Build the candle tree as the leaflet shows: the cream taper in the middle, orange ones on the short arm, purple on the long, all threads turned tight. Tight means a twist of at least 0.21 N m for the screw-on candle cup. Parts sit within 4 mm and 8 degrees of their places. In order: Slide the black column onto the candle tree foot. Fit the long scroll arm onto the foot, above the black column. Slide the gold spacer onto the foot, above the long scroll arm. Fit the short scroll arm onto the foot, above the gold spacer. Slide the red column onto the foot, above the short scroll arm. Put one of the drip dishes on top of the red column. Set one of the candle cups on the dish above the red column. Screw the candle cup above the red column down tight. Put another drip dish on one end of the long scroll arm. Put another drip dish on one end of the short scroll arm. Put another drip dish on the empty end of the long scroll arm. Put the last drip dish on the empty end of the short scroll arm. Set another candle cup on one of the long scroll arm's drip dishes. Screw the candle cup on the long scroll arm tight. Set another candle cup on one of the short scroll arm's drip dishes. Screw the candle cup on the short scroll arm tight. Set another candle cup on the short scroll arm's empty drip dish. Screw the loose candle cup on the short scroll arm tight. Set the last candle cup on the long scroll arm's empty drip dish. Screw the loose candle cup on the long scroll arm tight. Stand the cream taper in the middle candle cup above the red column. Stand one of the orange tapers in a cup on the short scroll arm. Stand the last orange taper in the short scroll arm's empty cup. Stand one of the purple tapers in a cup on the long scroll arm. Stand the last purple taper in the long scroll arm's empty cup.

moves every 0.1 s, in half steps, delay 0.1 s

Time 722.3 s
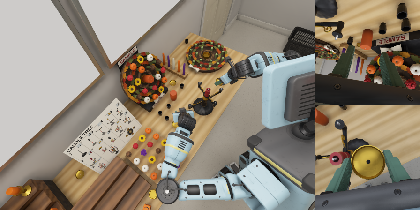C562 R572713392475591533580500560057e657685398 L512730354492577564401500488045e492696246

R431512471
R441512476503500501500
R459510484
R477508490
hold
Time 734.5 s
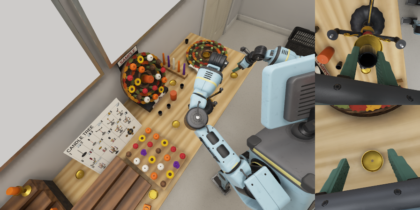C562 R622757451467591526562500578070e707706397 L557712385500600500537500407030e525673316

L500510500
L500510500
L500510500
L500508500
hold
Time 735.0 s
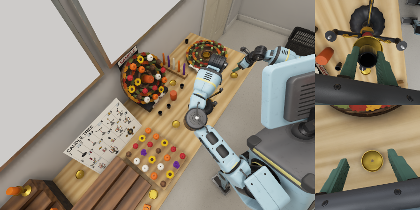C562 R622756451467591526562500578070e707706397 L557714384500600500537500407030e525674316

L500500500
hold
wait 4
L503500501502546499500
L502500499502592499500
L502500499499606498500
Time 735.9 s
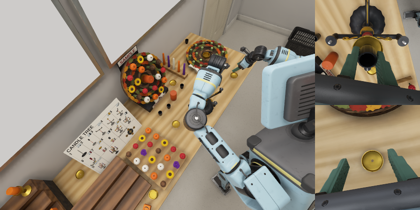C562 R622757451467591526562500578070e707706397 L557714384500600500514500401029e524675316

L502500499499608498500
L502500499502608499500
L502500499500608500500
L502500499499608498500
L502500499499608498500
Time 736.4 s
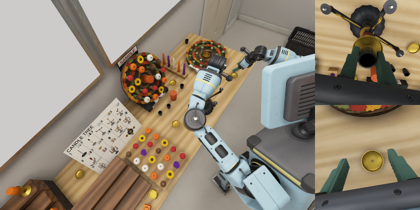C562 R622757451467591526562500578070e707706397 L557714384500600500423500436029e524677316

L502500499500608500500
L502500499499608498500
L502500499499608498500e498490494
L502500499500608500500
L502500499500608500500
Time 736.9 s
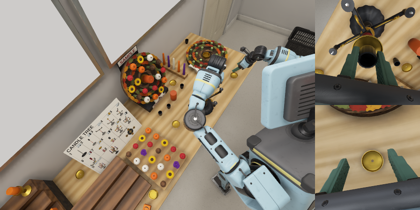C562 R622756451467591526562500578070e707706397 L557714384500600500406500533029e524677316

L502500499499608498500
L502500499499606498500
L502500499500606500500e500500500
L502500499499608498500
L502500499499608498500
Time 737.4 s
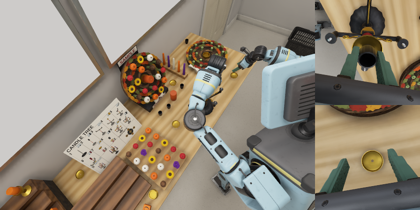C562 R622756451467591526562500578070e707706397 L557714384500600500489500599029e524677316

L502500499500608500500
L502500499500608500500e499492496
L502500499500608500500e501480497
L502500499500608500500
L500500500500608500500
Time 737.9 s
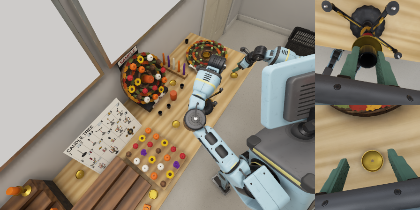C562 R622757451467591526562500578070e707706397 L557714384500600501572499569029e524676316

L502500499500608500500
L502500499500608500500
L502500499500600500500
L502500499500562500500
hold
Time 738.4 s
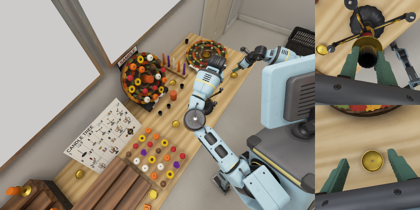C562 R622757451467591526562500578070e707706397 L557714384500600500598500481029e524677317

hold
L500500500500500500500
hold
hold
L500500500500500500514
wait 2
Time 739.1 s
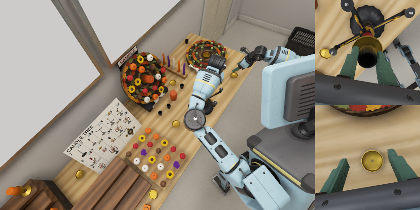C562 R622757451467591526562500578070e707706397 L557714384500600500597500477037e524678317

hold
L500500500500492500500
L500500500500454500500
L500500500500414500500
L500500500500398500500
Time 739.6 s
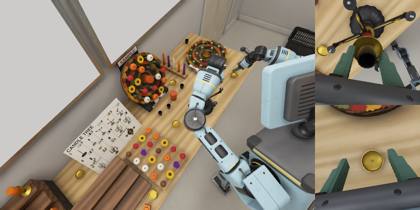C562 R622757451467591526562500578070e707706397 L557715384500600500600500492043e524678317

L500500500500394500500
L500498500500394500500
L500498500500394500500e502486499
L500500500500392500500
L500502500500392500500
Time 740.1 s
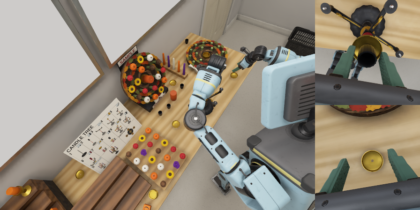C562 R622756451467591526562500578070e707706397 L557714384500600500561500579043e524676316

L500500500500394500500
L500500500500394500500
L500500500500394500500
L500500500500394500500
L500500500500394500500
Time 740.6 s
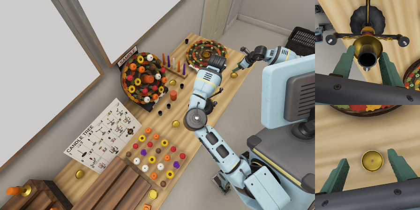C562 R622757451467591526562500578070e707706397 L557715384500600500464500593043e524674316

L500500500500394500500e499488496
L500500500500392500500
L501500497500392500500
L500500500500394500500
L500500500500394500500
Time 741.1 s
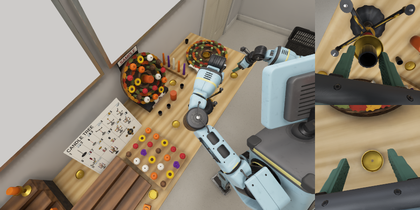C562 R622757451467591526562500578070e707706397 L558715384500600500402500518043e524672315

L500500500500392500500
L500500500500400500500e504484499
L500498500500438500500
hold
L500500500500498500500
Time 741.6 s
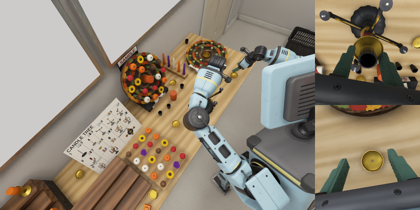C562 R622757451467591526562500578070e707706397 L558714384501600500424501436043e525669314

L500500500500500500460
L500500500500500500460
L500500500500500500460
hold
L500500500500508500500
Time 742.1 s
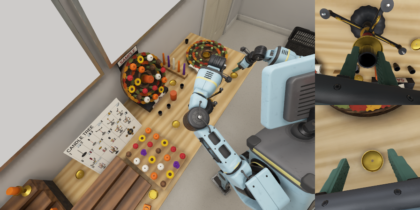C562 R622756451467591526562500578070e707706397 L557714384501600500424501435030e525669314

L500500500500546500500
L500500500500586500500
L500500500500604500500
L501500502500608500500
L501500502500608500500
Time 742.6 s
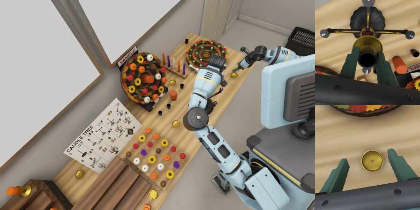C562 R622757451467591526562500578070e707706397 L557714384500600500401500484030e524671315

L503500501500606500500
L503500501500608500500
L503500501500608500500
L503500501500608500500
L503500501500608500500
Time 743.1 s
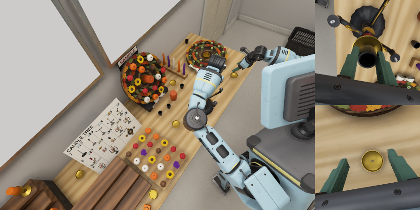C562 R622756451467591526562500578070e707706397 L557714384500600500435500576030e524674316

L503500501500608500500e500504500
L504500499499608498500
L504500499499608498500
L504500499500608500500
L504500499500608500500
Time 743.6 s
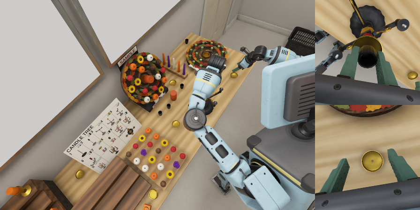C562 R622757451467591526562500578070e707706397 L557715384500600500531500595030e524676316

L504500499499608498500
L504500499499608498500
L504500499500608500500
L502500499500608500500
L501500497500600500500
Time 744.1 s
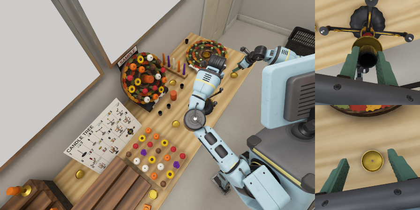C562 R622757451467591526562500578070e707706397 L557715384500600501597500523030e524678317

L501500497500562500500
hold
hold
hold
L501500497500500500513
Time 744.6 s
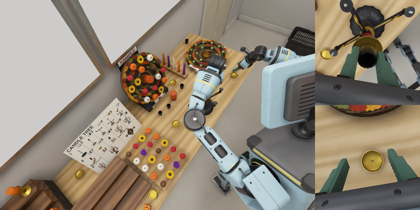C562 R622757451467591526562500578070e707706397 L557715384500600501597500475030e524678317

hold
hold
hold
L501502502500474500500
L501500502500430500500e502488499
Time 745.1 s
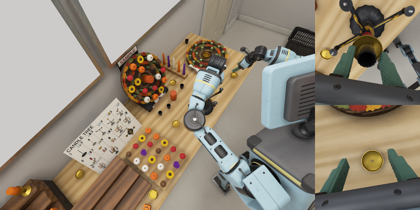C562 R622757451467591526562500578070e707706397 L557715384500600501597500477043e524678317

L500500500500400500500
L499500498500392500500
L500500500499390498500
L500500500499390498500
L500500500500390500500
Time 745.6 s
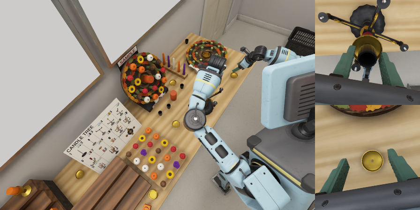C562 R622757451467591526562500578070e707706397 L558715384501600500575499566043e524676316

L500500500500392500500
L500500500500390500500
L498500501498390501500
L498498501500390500500
L500500500500390500500e499484496
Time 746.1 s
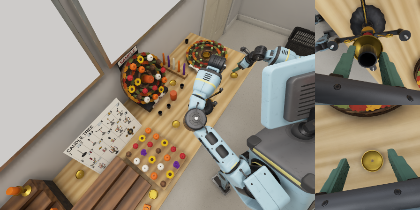C562 R622757451467591526562500578070e707706397 L557715384500600500481500598043e524675316

L502500499500390500500
L500500500500390500500
L500498500500392500500
L498500501500390500500
L500500500500390500500
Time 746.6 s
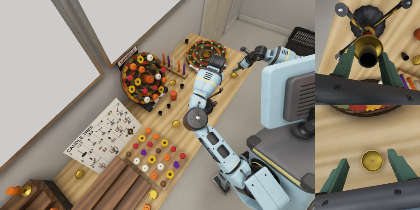C562 R622756451467591526562500578070e707706397 L557715384501600500405500533043e524672315

L500500500500390500500
L500500500498390501500
L500500500498390501500
L501500502500392500500
L500500500500390500500
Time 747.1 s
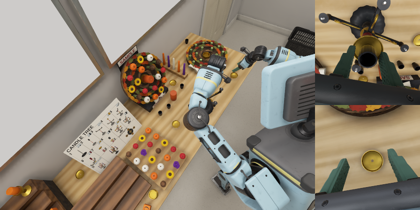C562 R622757451467591526562500578070e707706397 L557715384501600500425500434043e525670315

L500500500500390500500e504484499
L500500500500390500500
L502500499500416500500
L500502500498460501500
hold
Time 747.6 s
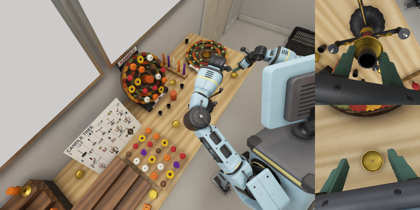C562 R622757451467591526562500578070e707706397 L558715384501600500504500400043e525667314

L500500500500500500500
L499500498500500500460
L500500500500500500460
L500500500500500500462
hold
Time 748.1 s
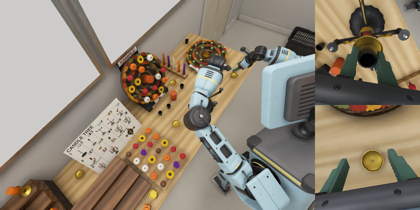C562 R622756451467591526562500578070e707706397 L557715384500600500506500400030e526667314

L500500500500526500500
L500500500502570499500
L501500502502600499500
L501500502500608500500
L501500502500608500500
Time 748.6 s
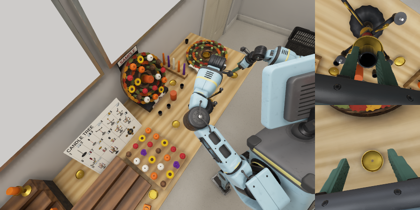C562 R622756451467591526562500578070e707706397 L557715384500600500444500417030e525669315

L501500502500610500500
L501500502500612500500
L501500502500610500500
L501500502500610500500e500504500
L501500502500610500500
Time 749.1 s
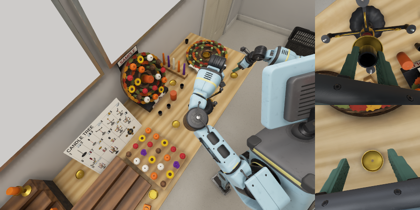C562 R622756451467591526562500578070e707706397 L557715384500600500400500508030e525672315

L503500501499610498500
L503500501499610498500
L503500501499610498500
L503500501499610498500
L503500501499610498500
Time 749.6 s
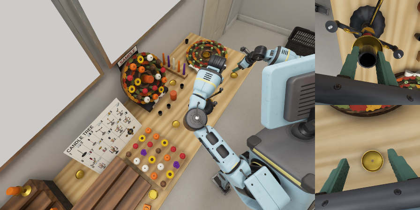C562 R622756451467591526562500578070e707706397 L557715384500600500448500585030e524674316

L503500501499610498500
L503500501499610498500
L503500501499610498500
L503500501499610498500
L503500501499610498500
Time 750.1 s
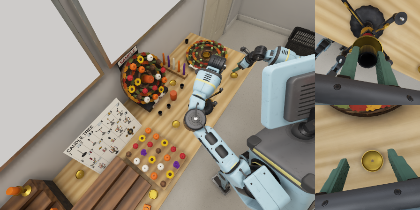C562 R622756451467591526562500578070e707706397 L557715384500600500548500588030e524676316

L503500501500610500500
L503500501500610500500e499500498
L503500501500610500500
L503500501500610500500
L502500499500586500500
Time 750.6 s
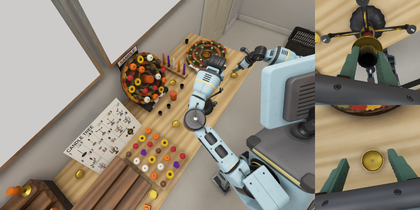C562 R622757451467591526562500578070e707706397 L557715384500600500600500503030e524677317

L502500499500540500500
L502500499500510500500
hold
hold
L503500501500500500513
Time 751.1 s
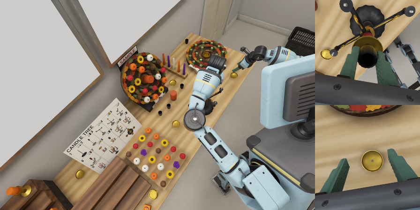C562 R622757451467591526562500578070e707706397 L557715384500600500597500474030e524678317

hold
L500500500
hold
L497500499500476500500
L500500500500434500500
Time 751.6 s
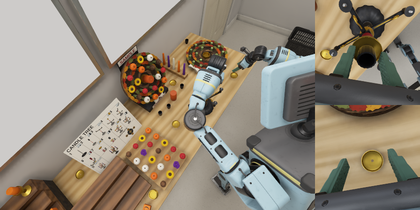C562 R622757451467591526562500578070e707706397 L558715384500600500597500476043e524678317

L500500500500406500500
L500500500500398500500
L500500500500396500500
L500500500500396500500
L500500500500398500500e501486497
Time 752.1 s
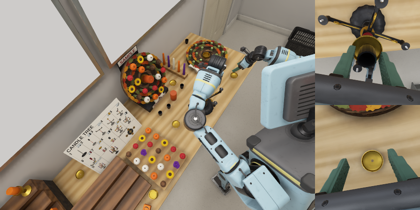C562 R622757451467591526562500578070e707706397 L558715384500600500579500561043e524677317

L500500500500398500500
L500498500500396500500
L500504500500396500500
L500500500500396500500
L500500500500398500500
